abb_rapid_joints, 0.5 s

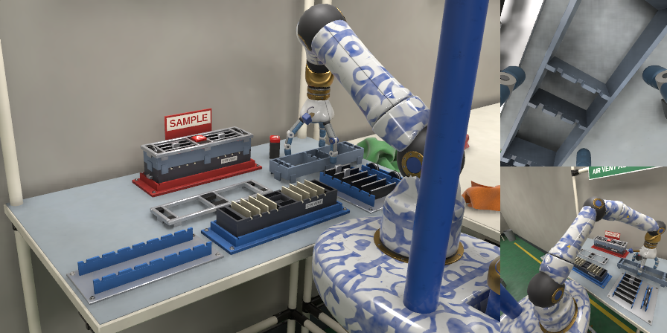R joints -6 52 -49 82 42 64 -49, 560 -210 45, 0 0 -100, 100 -1 0, 127, tips 0 -71 147, 62 35 147, -61 36 147. Torso joints 525. Base. Camera -478 807 563, 74 -57 -37, -60 -80 2
MoveAbsJ [-6.3,52.4,-48.7,81.8,41.6,64.4,-49.0], vmax, fine, tool0;
g_MoveTo 126.6;
Set_thumb [0.0,-71.2,146.9];
Set_index [62.4,35.5,146.6];
Set_middle [-61.4,35.6,147.1];
Set_torso [525.4];
Set_base [0.0,0.0,0.0];

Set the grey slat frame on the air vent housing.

MoveAbsJ [-6.8,53.5,-49.6,82.1,43.1,64.1,-49.8], vmax, fine, tool0;
g_MoveTo 114.9;
Set_thumb [0.0,-61.7,146.9];
Set_index [54.9,32.0,146.6];
Set_middle [-54.9,32.1,147.0];
Set_base [0.1,0.1,0.0];
